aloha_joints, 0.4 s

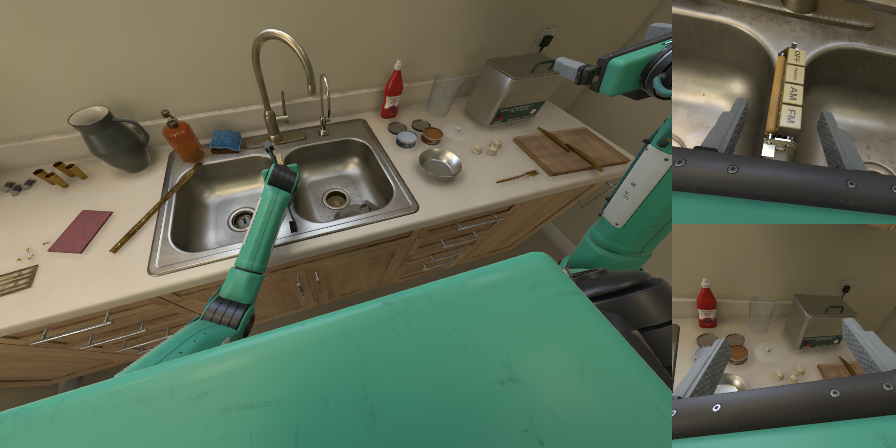R joints 10 50 50 135 -138 89 -7, 437 -593 1350, 91 -38 -19, -28 -87 40, 110. L joints 30 -7 -30 81 159 64 35, 756 0 943, 82 1 -57, 1 -100 0, 69. Torso joints 726. Camera 123 -22 1505, 53 -15 -83, -28 -96 0
[0.527, -0.123, -0.526, 1.417, 2.784, 1.112, 0.611, 0.63, 0.173, 0.868, 0.872, 2.361, -2.410, 1.551, -0.121, 1.00, 0.726]

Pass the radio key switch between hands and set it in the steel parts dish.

[0.523, -0.120, -0.526, 1.392, 2.783, 1.073, 0.617, 0.63, 0.173, 0.867, 0.873, 2.361, -2.410, 1.551, -0.121, 1.00, 0.726]
